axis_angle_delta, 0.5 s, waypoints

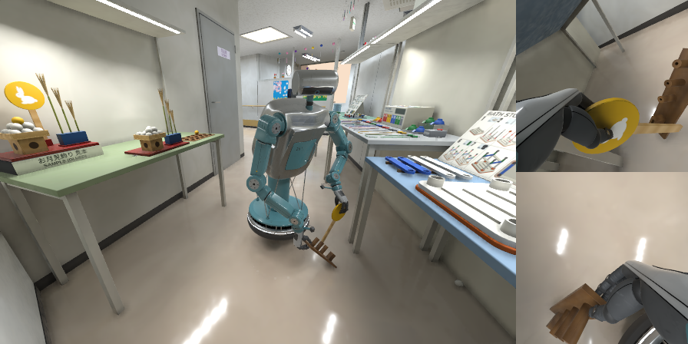R 391 -121 248, 16 75 -64, -14 -63 -77, 15, tips 13 27 126, 21 57 126, 4 58 125. L 382 192 346, 4 -4 -100, -98 18 -5, 3, tips 15 -37 124, 21 -55 125, 5 -55 125. Base. Camera 911 -845 1036, -75 55 -37, 59 81 -1

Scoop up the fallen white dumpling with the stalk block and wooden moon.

right position: 0.0 0.4 -0.3; gripper: 1.9; thumb: 0.2 0.2 -0.1; index: 0.0 0.6 -0.1; middle: 0.0 0.6 0.0
left position: 0.0 0.0 0.0; gripper: 0.0; thumb: 0.2 -2.3 -1.0; index: -0.1 1.6 -0.6; middle: 0.0 0.9 -0.4
